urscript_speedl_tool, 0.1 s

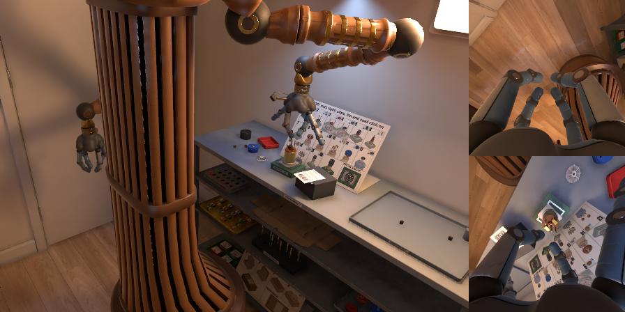R 289 604 1416, 0 100 0, 83 0 56, 20, tips 0 -20 179, 146 0 157, 0 20 179, -147 0 157. L -628 887 1548, 0 100 0, 63 0 77, 30, tips 0 25 179, 24 0 179, 0 -25 179, -25 0 179. Base. Camera 1589, 2 45 89, 100 -5 0

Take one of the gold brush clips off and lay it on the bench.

speedl(in_tool([0.003, -0.003, 0.106, 0.00, -0.01, -0.04]), a=5) # right
rq_move(228) # right
set_thumb([0.000, 0.000, 0.000]) # right
set_index([0.000, 0.000, 0.000]) # right
set_middle([0.000, 0.000, 0.000]) # right
set_ring([0.000, 0.000, 0.000]) # right
speedl(in_tool([0.000, 0.000, 0.000, 0.00, 0.00, 0.00]), a=5) # left
rq_move(216) # left
set_thumb([0.000, 0.000, 0.000]) # left
set_index([0.000, 0.000, 0.000]) # left
set_middle([0.000, 0.000, 0.000]) # left
set_ring([0.000, 0.000, 0.000]) # left
set_base([0.000, 0.000, 0.00])
